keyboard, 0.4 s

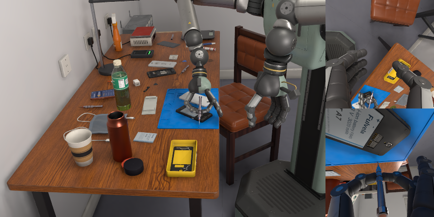R 91 720 1204, -7 78 -63, 99 -1 -11, 5, tips 0 -13 129, 23 81 144, 0 10 131, -23 81 144. L 245 554 862, -16 98 -8, -90 -18 -40, 52, tips 0 36 145, 23 -34 146, 0 -34 146, -23 -34 146. Base. Camera 770, -4 49 87, 100 8 0

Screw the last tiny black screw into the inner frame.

R> a1 f4 x5 L> x1
